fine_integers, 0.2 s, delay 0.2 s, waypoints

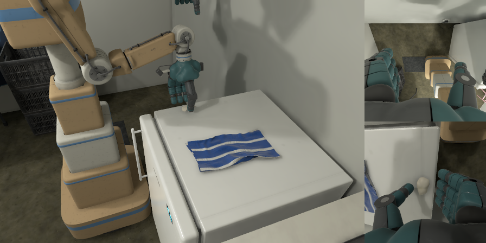R 444 -267 33, 0 -19 -98, 0 98 -19, 63, tips 0 -46 181, 43 43 184, 14 43 184, -14 43 184, -43 43 184. L 646 244 258, 1 0 -100, 1 -100 0, 156, tips 0 97 180, 43 -93 183, 14 -93 183, -14 -93 183, -43 -93 183. Camera 140 -1075 667, 25 71 -65, 94 -33 0
44369,-26726,3330,-51,31240,-3026,6338,0,-4578,18064,4273,4340,18375,1424,4340,18375,-1425,4340,18375,-4273,4340,18375,64644,24388,25817,-31397,-142,-131,15640,0,9659,18024,4273,-9338,18343,1424,-9338,18343,-1425,-9338,18343,-4273,-9338,18343

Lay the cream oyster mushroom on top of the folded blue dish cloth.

44382,-26676,1419,-188,31149,-2959,6297,0,-4514,18063,4273,4259,18375,1424,4259,18375,-1424,4259,18375,-4273,4259,18375,64612,24363,25820,-31413,-57,-74,15640,0,9660,18024,4273,-9339,18343,1424,-9339,18343,-1424,-9339,18343,-4273,-9339,18343
